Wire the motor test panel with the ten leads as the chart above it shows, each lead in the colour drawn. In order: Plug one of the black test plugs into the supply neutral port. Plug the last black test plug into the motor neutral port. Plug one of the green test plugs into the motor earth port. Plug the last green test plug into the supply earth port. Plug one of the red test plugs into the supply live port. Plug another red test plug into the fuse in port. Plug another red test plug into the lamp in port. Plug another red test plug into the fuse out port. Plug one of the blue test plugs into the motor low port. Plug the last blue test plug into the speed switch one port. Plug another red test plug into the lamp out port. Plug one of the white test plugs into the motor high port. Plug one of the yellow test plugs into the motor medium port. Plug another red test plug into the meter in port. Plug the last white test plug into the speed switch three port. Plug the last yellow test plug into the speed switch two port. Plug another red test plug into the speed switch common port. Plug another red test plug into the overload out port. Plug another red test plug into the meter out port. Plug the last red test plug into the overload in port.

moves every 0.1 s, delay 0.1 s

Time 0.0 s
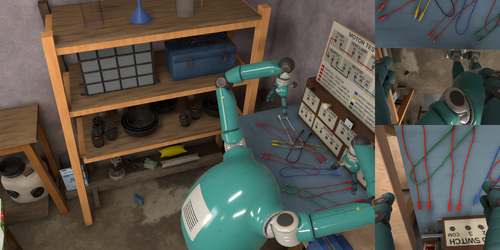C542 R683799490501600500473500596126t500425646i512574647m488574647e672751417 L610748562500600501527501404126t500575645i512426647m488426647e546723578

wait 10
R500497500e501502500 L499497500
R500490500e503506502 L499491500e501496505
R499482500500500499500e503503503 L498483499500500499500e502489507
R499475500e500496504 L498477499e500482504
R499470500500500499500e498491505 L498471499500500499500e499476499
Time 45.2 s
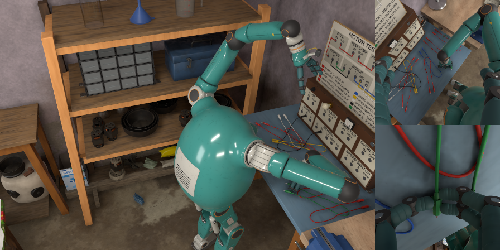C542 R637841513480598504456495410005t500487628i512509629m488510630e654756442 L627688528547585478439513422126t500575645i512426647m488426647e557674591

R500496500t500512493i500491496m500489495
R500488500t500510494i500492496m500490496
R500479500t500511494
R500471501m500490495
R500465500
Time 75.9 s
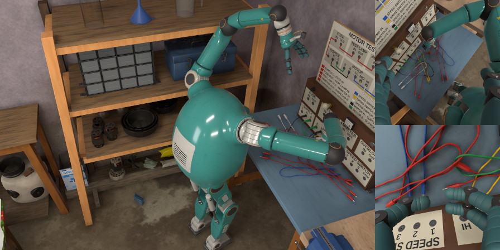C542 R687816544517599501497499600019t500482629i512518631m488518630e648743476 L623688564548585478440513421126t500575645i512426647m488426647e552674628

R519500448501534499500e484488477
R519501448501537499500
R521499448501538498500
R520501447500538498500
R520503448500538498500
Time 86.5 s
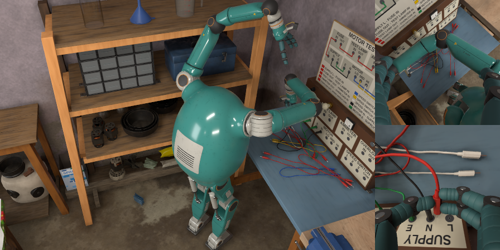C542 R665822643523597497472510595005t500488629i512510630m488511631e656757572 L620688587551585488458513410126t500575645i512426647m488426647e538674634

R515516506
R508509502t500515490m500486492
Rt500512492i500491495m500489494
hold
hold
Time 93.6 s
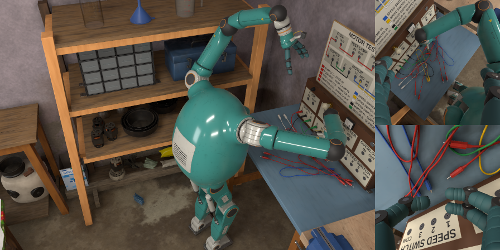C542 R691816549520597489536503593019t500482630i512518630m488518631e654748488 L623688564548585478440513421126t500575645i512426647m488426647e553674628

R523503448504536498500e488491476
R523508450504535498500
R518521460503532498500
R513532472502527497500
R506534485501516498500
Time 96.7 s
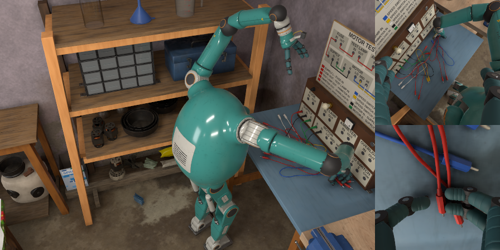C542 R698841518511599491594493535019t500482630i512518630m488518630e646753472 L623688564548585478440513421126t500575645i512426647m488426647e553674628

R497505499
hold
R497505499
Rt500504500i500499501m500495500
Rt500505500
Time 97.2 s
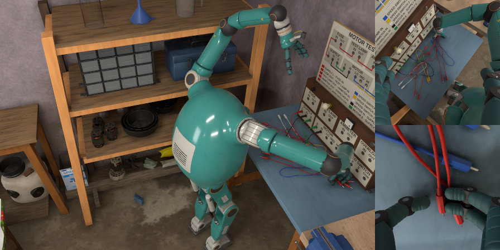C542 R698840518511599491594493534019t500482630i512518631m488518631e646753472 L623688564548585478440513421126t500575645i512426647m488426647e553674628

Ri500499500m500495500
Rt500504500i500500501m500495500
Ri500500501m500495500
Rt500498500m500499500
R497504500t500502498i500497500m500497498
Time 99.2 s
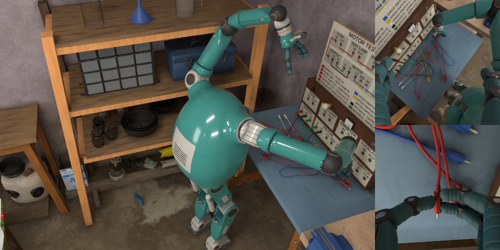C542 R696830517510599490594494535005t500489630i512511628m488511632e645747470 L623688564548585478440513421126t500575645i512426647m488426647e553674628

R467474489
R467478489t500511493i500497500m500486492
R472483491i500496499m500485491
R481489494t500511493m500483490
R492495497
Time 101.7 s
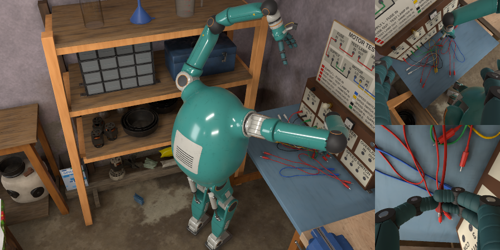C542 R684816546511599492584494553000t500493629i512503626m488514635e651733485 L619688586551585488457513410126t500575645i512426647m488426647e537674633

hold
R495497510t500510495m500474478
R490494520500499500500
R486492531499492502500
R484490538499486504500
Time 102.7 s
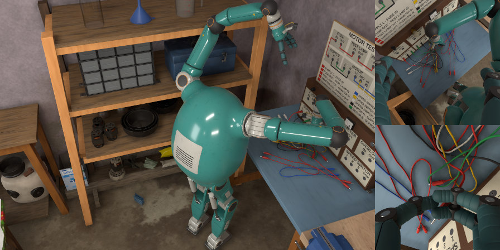C542 R673808574506600492561503579000t500495630i512503625m488496619e661743502 L619688586551585488458513410126t500575645i512426647m488426647e537674633

R486490544497481503500m500500507e511507546
R486489544497481503500
R486488543497481503500t500510492i500496500m500502507
R486489543497481503500t500508493i500498500m500504507
R486490543496481503500t500506495i500499501m500505508
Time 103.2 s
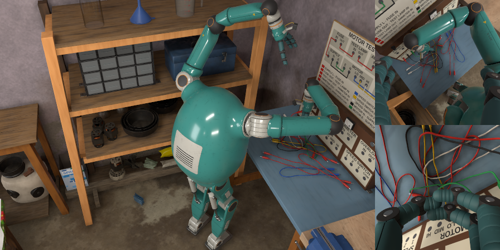C542 R665802600503599487526511596000t500497630i512503627m488494620e667748533 L619688586551585488458513410126t500575645i512426647m488426647e537674633

R486490544496481503500t500503497i500502502m500507509e494492552
R487489545496481502500t500502497i500503502m500508509e490485551
R489488545497481501500t500500499i500504503m500509510e486482550
R492490545496481501500t500499499i500504503m500510510e482484550
R500491544496481501500i500502502e479489550
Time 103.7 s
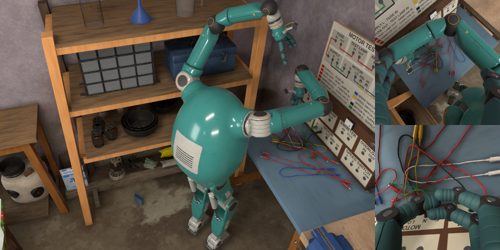C542 R659796621504598481494519598000t500496631i512505629m488494621e663743555 L619688586551585488457513410126t500575645i512426647m488426647e537674633

R508493543496481501500e476495548
R519500537497483500500e475500542
R527506529497485500500e476503536
R527509517499491500500e483505524
R521510508500496499500
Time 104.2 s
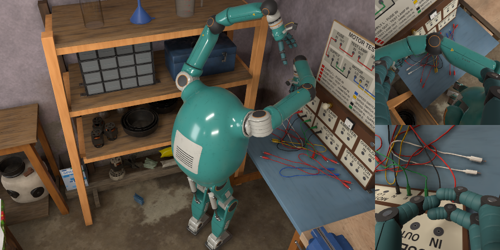C542 R668797641509597475464526589000t500495631i512507630m488494621e648741582 L619689586551585488457513410126t500575645i512426647m488426647e537674633

R513504503
hold
R501501500
hold
hold
hold
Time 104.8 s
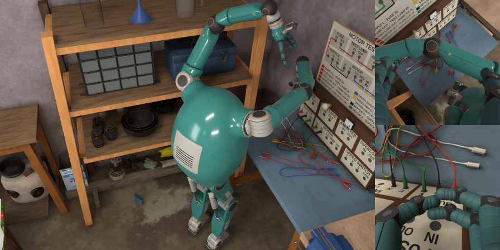C542 R672798641510597476463526589000t500495631i512507630m488494621e647742583 L619688586551585488457513410126t500575645i512426647m488426647e537674633

hold
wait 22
R492500498t500499498i500501500m500511509
R483500495t500494499i500505500m500514509
R476500492t500488499i500509500m500519509
R472500490t500487499i500509500m500518508
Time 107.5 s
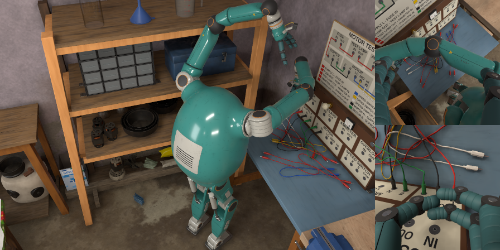C542 R668798641510597476463526589000t500494631i512508630m488494621e649742581 L619688586551585488457513410126t500575645i512426647m488426647e537674633

R472500490m500514506
R476500492m500510502
R486500495i500502500
Rm500504501
R500500500
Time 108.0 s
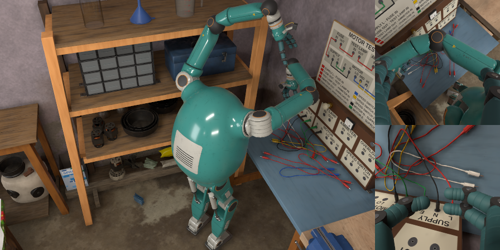C542 R656798636511597476463526589019t500481630i512517630m488517630e653742575 L619688586551585488457513410126t500575645i512426647m488426647e537674633

hold
B499500500
B493503500
B486507501
B483509502
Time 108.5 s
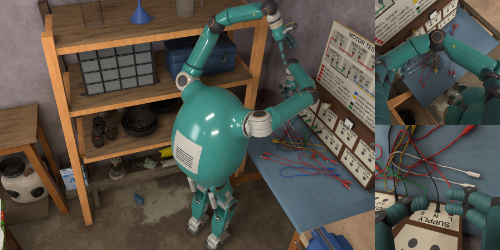C542 R655798636510597476463526589019t500481630i512518630m488517631e650742575 L618689585551585488457513410126t500575645i512426647m488426647e534674632

B489506501
hold
hold
hold
hold
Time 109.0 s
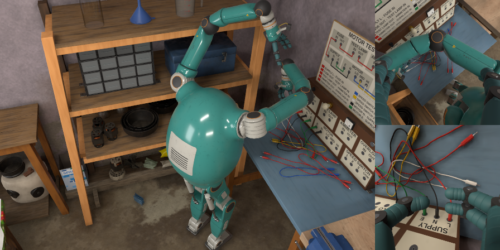C542 R650798635510597476463526589019t500481630i512518630m488517631e647742574 L614689584551585488458513410126t500575645i512426647m488426647e531674631

hold
hold
hold
hold
hold
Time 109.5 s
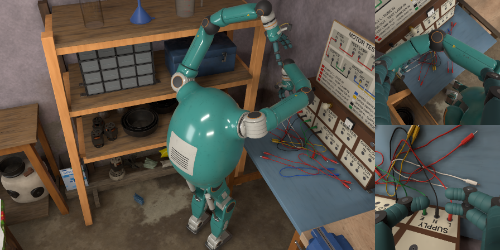C542 R650798635510597476463526589019t500481630i512518630m488517631e647742574 L613688584551585488458513410126t500575645i512426647m488426647e531674631

R505501490t500498500i500503500m500503500e506496490
R512504479t500494500i500506500m500507500e512492480
R520508468m500506500e517495469
R525510460e520499461
R528510454e520501455
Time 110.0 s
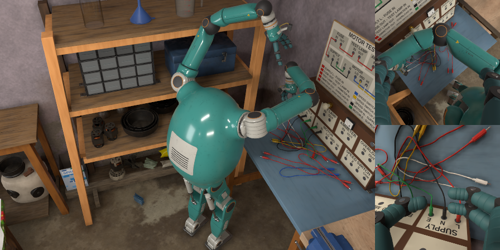C542 R656800625510597476463526589030t500476630i512523631m488523631e653740562 L613688584551585488458513410126t500575645i512426647m488426647e531674631

R529511452e517502453
R530510452e513501453
R530510452501501500500 L500500500
R529511452504503499500
R529511451508505498500
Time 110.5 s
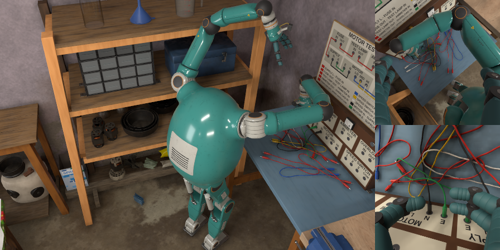C542 R670805602510597477463525589031t500475630i512524631m488524631e660741541 L613688584551585488458513410126t500575645i512426647m488426647e531674631

R530511450510506498500
R530510451510507498500
R529510452510507497500
R529511452510507496500
R530516453511507496500
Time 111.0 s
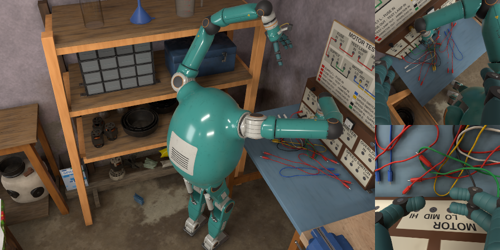C542 R687812573513599494475509596031t500475630i512524631m488524631e656739504 L613688584551585488458513410126t500575645i512426647m488426647e531674631

R531520457511507496500
R529529468509506496500
R525536482507505497500
R518535494504503498500
R512527500
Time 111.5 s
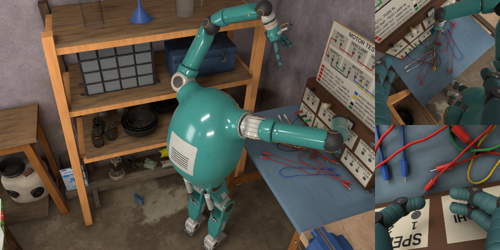C542 R701824557519598508485495599031t500475630i512524631m488524631e652741494 L613688584551585488458513410126t500575645i512426647m488426647e531674631

R505515501
R501505501
hold
hold
R498500501501508500500
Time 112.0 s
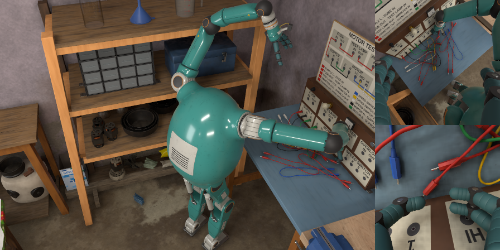C542 R704831557520598509486494599031t500475630i512524631m488524631e654745496 L613688584551585488458513410126t500575645i512426647m488426647e531674631

R496502502501514500500
R496510502500511500500
R498518501
R500519500e503506506
R501516500
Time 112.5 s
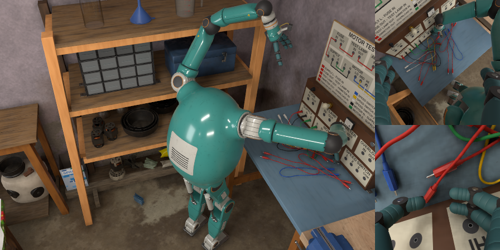C542 R703835558521598506500494600031t500475630i512524631m488524631e654747497 L613688584551585488458513410126t500575645i512426647m488426647e531674631

R500512500
R499509499
R500505499
R500502500
hold
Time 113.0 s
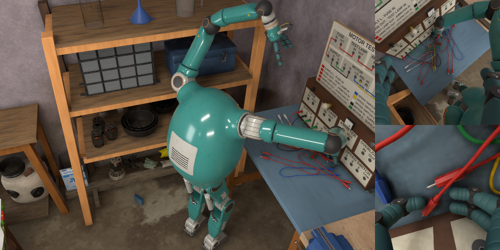C542 R703841557521598506500493600031t500475629i512524630m488524631e655749498 L613688584551585488458513410126t500575645i512426647m488426647e531674631

hold
Rt500507500i500495500m500495500
hold
Rm500495499
Ri500496501m500495500
Ri500496501m500495500
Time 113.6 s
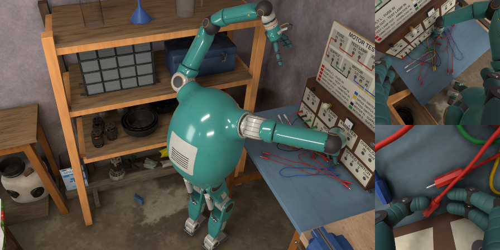C542 R703841557521598506500493600021t500482629i512519630m488519631e655749498 L613688584551585488458513410126t500575645i512426647m488426647e531674631

Rt500502500i500496500m500495500
Rt500503500i500495500m500495500
Rt500503500i500495500m500495500
Rt500503500m500495500
Rt500504500i500496501m500495500
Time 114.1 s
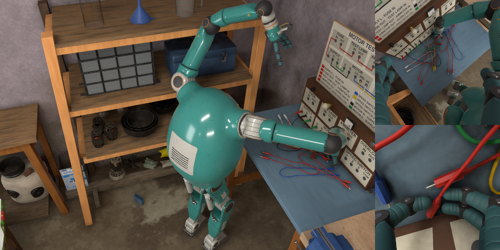C542 R703841558521598507500493600011t500484629i512514630m488512631e655749498 L613688584551585488458513410126t500575645i512426647m488426647e531674631

Rt500499500i500496501m500495500
Rt500498500i500496501m500499500
Ri500495500m500500499
Ri500495500
Ri500495500
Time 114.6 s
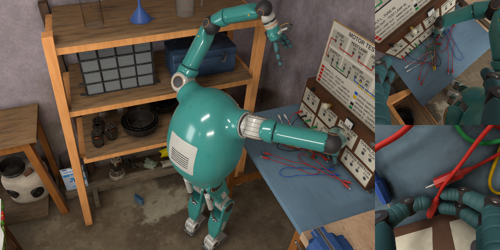C542 R703841558521598507500493600009t500483630i512510630m488508631e655749498 L613688584551585488458513410126t500575645i512426647m488426647e531674631

Ri500495500m500501500
Rt500502499i500499500
Rt500509496i500496497m500495497
Rt500514493i500491495m500490495
Rt500518489i500487492m500488492
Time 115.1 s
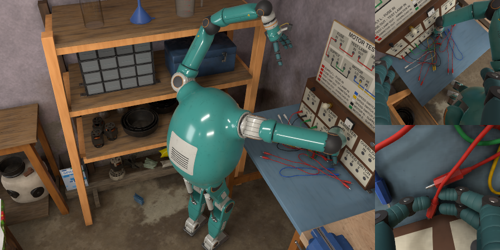C542 R703841558521598507500493600007t500484629i512508630m488508630e655749498 L613688584551585488458513410126t500575645i512426647m488426647e531674631

R498498499t500516490i500487493m500489494
R494495498
R491489497t500514491i500488494
R488483496t500511494i500491496m500491496
R489485497
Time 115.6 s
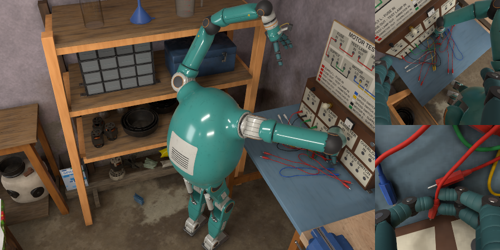C542 R700838556521598506500493600004t500486629i512508630m488507630e654745495 L613688584551585488458513410126t500575645i512426647m488426647e531674631

R494493498i500490495m500491495
Rt500512493
hold
hold
R492500498
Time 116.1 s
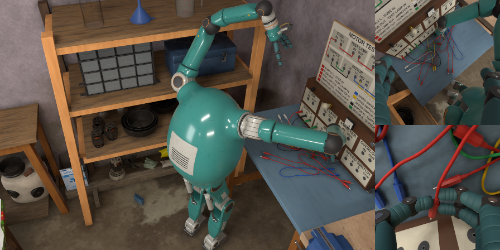C542 R698835556521598507500493600004t500486629i512508630m488507630e653744494 L613688584551585488458513410126t500575645i512426647m488426647e531674631

R484501495
R479506492
R480511493
R487514496
R495513498
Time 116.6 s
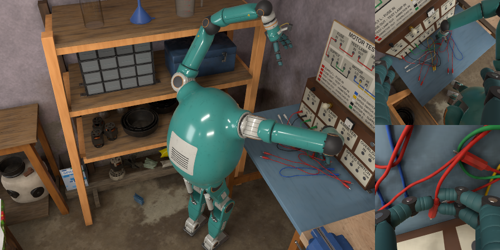C542 R689838553521598507500493600004t500486629i512508630m488507630e651743491 L613688584551585488458513410126t500575645i512426647m488426647e531674631

R499509500
hold
hold
Rt500514492i500488494m500489494
Rt500512493i500490495m500491495
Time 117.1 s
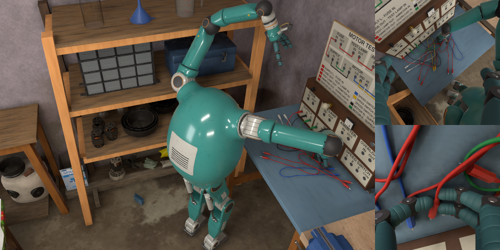C542 R689841553521598507500493600004t500486629i512508630m488507630e651744491 L613688584551585488458513410126t500575645i512426647m488426647e531674631

Rt500511493i500491495m500492495
Rt500505497i500498498m500499498
Rt500498500i500506500m500507500
Rt500495501i500509501m500510501
Rt500495501i500509501m500510501
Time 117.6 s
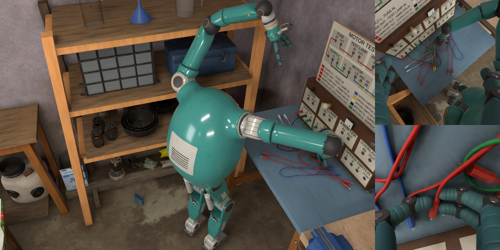C542 R689841553521598507500493600008t500485629i512511630m488511630e651744491 L613688584551585488458513410126t500575645i512426647m488426647e531674631

Rt500495500i500508500m500506500
Ri500506500m500502499
hold
R501500499500503500500i500500501m500499500
R503499498500510500500
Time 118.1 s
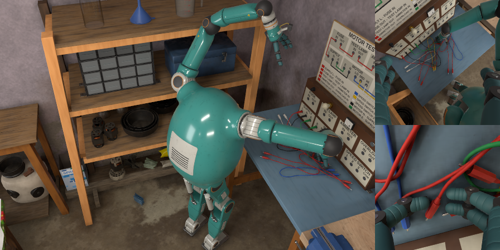C542 R689841553521598506500493600022t500480629i512520630m488518630e652744491 L613688584551585488458513410126t500575645i512426647m488426647e531674631

R504499498500516500500i500498501
R504499499500518500500t500500501i500498500
R503500499499514500500
R502502499499507500500t500501500
R501503500500502500500t500502500
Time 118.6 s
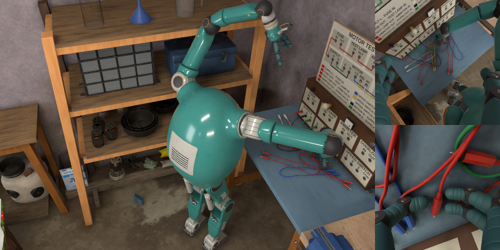C542 R690841552522598500525494597021t500480630i512518631m488517630e652745493 L613688584551585488458513410126t500575645i512426647m488426647e531674631

hold
R500503500m500501501
hold
hold
Rm500502502
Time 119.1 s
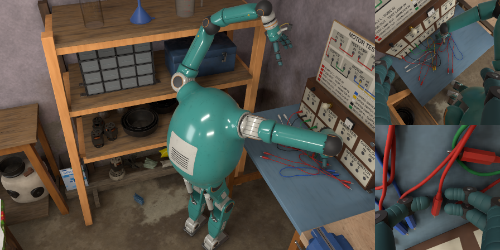C542 R690841552522598501526493596018t500481630i512517631m488517630e652746493 L613688584551585488458513410126t500575645i512426647m488426647e531674631

hold
hold
R501503499499504500500m500502502
R501503499499509500500
R502503499500511501500
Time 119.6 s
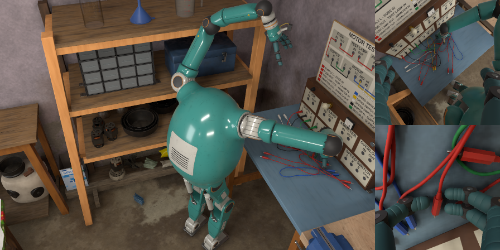C542 R690841552522598500528493596018t500481630i512517631m488517630e652746493 L613688584551585488458513410126t500575645i512426647m488426647e531674631

R503503499500510501500m500502503
R502504498499507501500
hold
hold
hold
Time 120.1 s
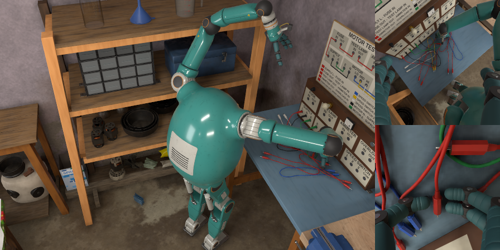C542 R691841552522598498541493591019t500482630i512517630m488518632e653747494 L613688584551585488458513410126t500575645i512426647m488426647e531674631

Rt500505500i500495500m500494499
Rm500493499
hold
R500503499t500503500i500495500m500494499
Rt500503500m500495500
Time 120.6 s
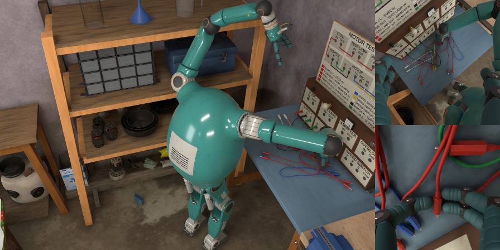C542 R691841552522598498541493591010t500486630i512513630m488513631e653747494 L613688584551585488458513410126t500575645i512426647m488426647e531674631

Rt500498500i500501500m500495500
Rt500501498i500499499m500499499
Rt500508495i500493497m500494497
Rt500515491i500488494m500490494
Rt500516490i500487493m500488493
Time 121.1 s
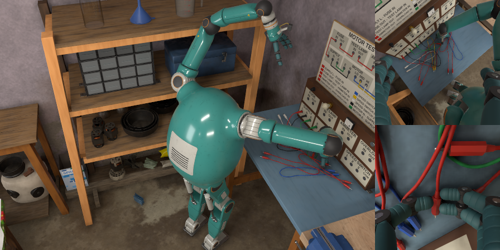C542 R691841552522598498541493591005t500487629i512510630m488509630e653747494 L613688584551585488458513410126t500575645i512426647m488426647e531674631

R500499498
R500490498i500487493m500487493
R499479499t500516489
R493467498m500486492
R486462496
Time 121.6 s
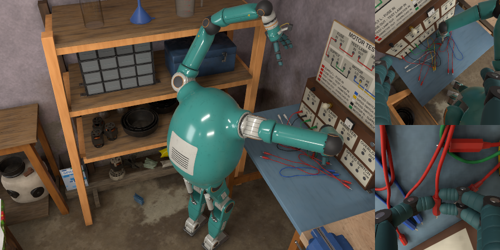C542 R691837551521598497541494591004t500488629i512509630m488510631e652744493 L613688584551585488458513410126t500575645i512426647m488426647e531674631

R479462494
R476466493
R477472492
R483481494
R491491497
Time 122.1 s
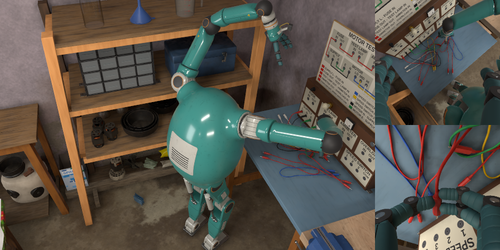C542 R680818548522598497541493591004t500488629i512510631m488510631e646733484 L613688584551585488458513410126t500575645i512426647m488426647e531674631

hold
hold
hold
hold
B505498500
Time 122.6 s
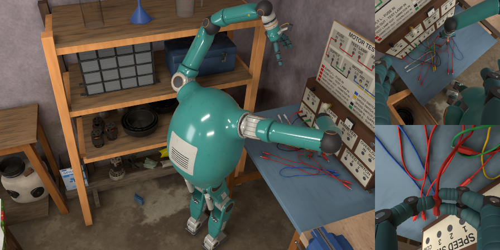C542 R678816547521598497541494591004t500488629i512510631m488510631e644732483 L613688584551585488458513410126t500575645i512426647m488426647e531674631

B512494499
B515492498
B510494499
hold
hold
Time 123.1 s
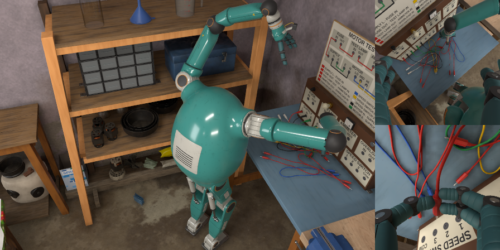C542 R685817549521598497541494591004t500488629i512510631m488510631e650732484 L621689586551585488457513410126t500575645i512426647m488426647e537675633

hold
hold
hold
hold
hold
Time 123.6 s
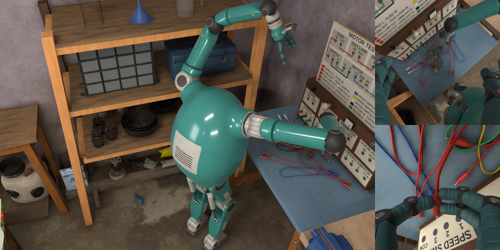C542 R683816549521598497541494591004t500488629i512510631m488510631e649732484 L619689586551585488457513410126t500575645i512426647m488426647e536674633

R499499500
hold
R500500501
R498497509
R494494521
